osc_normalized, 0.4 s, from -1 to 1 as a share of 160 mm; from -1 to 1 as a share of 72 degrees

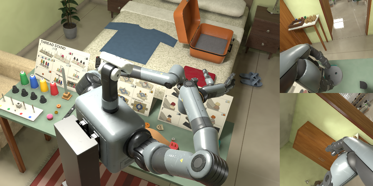R 506 -152 711, 80 60 4, 60 -80 -2, 96, tips 17 -13 122, 29 106 123, 6 107 125, -18 107 121. L 563 -21 360, -19 -22 -96, -83 56 4, 14, tips 15 -28 123, 26 -72 125, 6 -45 64, -13 -42 56. Base. Camera -402 -667 1498, 49 54 -69, 78 -63 6

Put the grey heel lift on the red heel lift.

[0.000, 0.000, 0.000, 0.000, 0.000, 0.000, -1.00, 0.000, 0.000, 0.000, 0.000, 0.000, 0.000, 0.000, 0.000, 0.000, 0.000, 0.000, 0.000, -0.094, -0.066, 0.133, 0.045, -0.032, 0.217, 1.00, 0.000, 0.000, 0.000, 0.000, 0.000, 0.000, 0.000, 0.000, 0.000, 0.000, 0.000, 0.000, 0.000, 0.000, 0.000]
